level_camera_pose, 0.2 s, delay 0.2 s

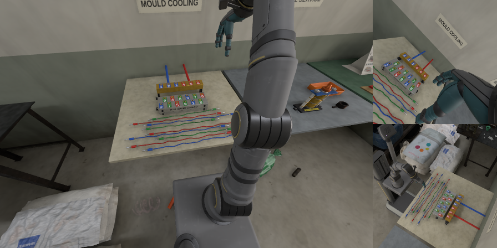R 126 172 474, -1 100 -4, -15 4 99, 73, tips 13 -5 104, 20 79 106, 5 83 105. Base. Head -9 52. Camera 635, 0 78 62, 100 0 0
R531543368499600496485504599073t500500500i500500500m500500500 B500500500 E500500

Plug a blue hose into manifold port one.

R544569369493598484482515597039t500520500i500482500m500481500
